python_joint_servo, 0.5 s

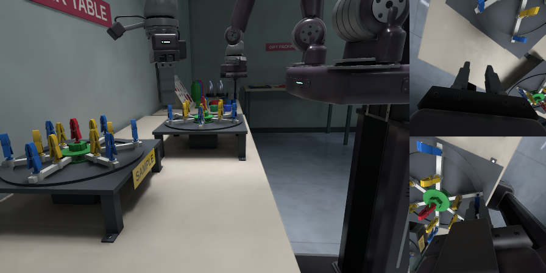R joints 11 1 40 119 1 19 48, 317 -235 182, 1 1 -100, -87 -50 -1, 11. L joints 6 5 62 58 0 56 -164, 473 233 234, -1 0 -100, 37 -93 0, 36. Torso joints 729. Base. Camera 347 750 291, 9 -96 -27, -100 -8 -3
right.servo_j([0.184, 0.017, 0.692, 2.085, 0.024, 0.334, 0.844])
right.gripper.move(0.011)
left.servo_j([0.108, 0.085, 1.076, 1.008, 0.001, 0.978, -2.868])
left.gripper.move(0.036)
torso.move(0.729)
base.move(0.000, 0.000, 0.000)

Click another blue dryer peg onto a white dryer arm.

right.servo_j([0.191, 0.044, 0.709, 2.070, 0.026, 0.306, 0.844])
right.gripper.move(0.000)
